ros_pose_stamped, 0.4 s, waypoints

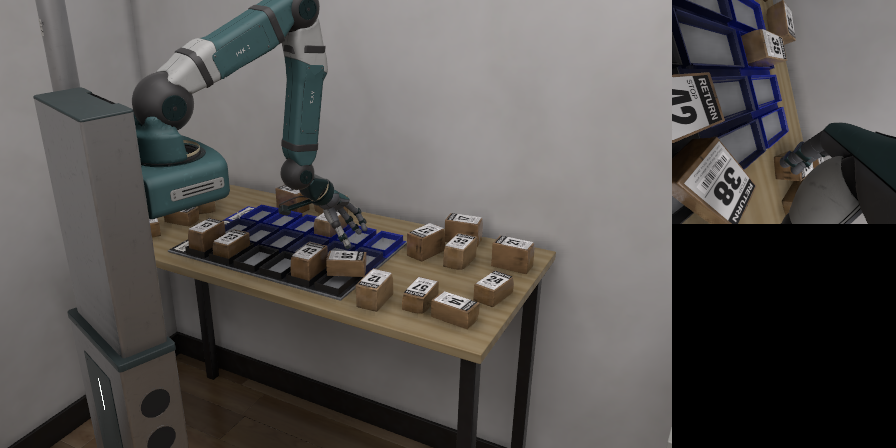R 489 -42 125, 24 -45 -86, 85 52 -4, 85, tips 15 -4 124, 21 95 127, 4 98 125. Base. Camera -513 -1248 851, 57 72 -40, 78 -63 -3
pose: {position: {x: 0.4886, y: -0.0419, z: 0.1255}, orientation: {x: 0.466, y: 0.844, z: -0.145, w: 0.222}}
gripper: {position: 0.0854}
thumb: {thumb_x: 0.0150, thumb_y: -0.0039, thumb_z: 0.1244}
index: {index_x: 0.0209, index_y: 0.0953, index_z: 0.1272}
middle: {middle_x: 0.0042, middle_y: 0.0977, middle_z: 0.1253}
base: {forward: 0.0000, left: 0.0000, turn_left: 0.000}

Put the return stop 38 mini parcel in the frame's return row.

pose: {position: {x: 0.4691, y: -0.0275, z: 0.0895}, orientation: {x: 0.428, y: 0.844, z: -0.132, w: 0.294}}
gripper: {position: 0.0809}
thumb: {thumb_x: 0.0150, thumb_y: 0.0000, thumb_z: 0.1251}
index: {index_x: 0.0209, index_y: 0.1004, index_z: 0.1252}
middle: {middle_x: 0.0042, middle_y: 0.0952, middle_z: 0.1253}
base: {forward: 0.0002, left: 0.0000, turn_left: 0.000}
